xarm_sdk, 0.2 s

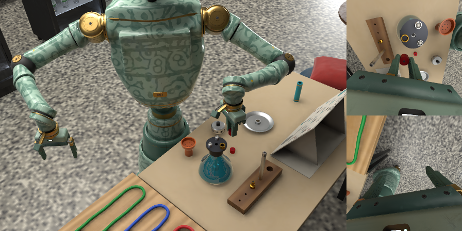R 415 -390 213, 0 0 -100, 0 -100 0, 110. L 364 276 246, 0 2 -100, -93 -38 -1, 24. Base. Camera 1341 94 1213, -75 -3 -67, 1 100 -6
right.set_servo_cartesian([415.3, -389.8, 213.1, 179.9, 0.1, 0.0])
right.set_gripper_position(850)
left.set_servo_cartesian([363.7, 276.1, 245.8, -179.7, 0.9, -67.9])
left.set_gripper_position(182)
base.move(0.0, 0.0, 0.0)

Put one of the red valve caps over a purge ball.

right.set_servo_cartesian([415.3, -389.9, 213.2, 180.0, 0.0, 0.0])
left.set_servo_cartesian([351.9, 231.0, 237.8, -180.0, 0.6, -56.6])
left.set_gripper_position(153)
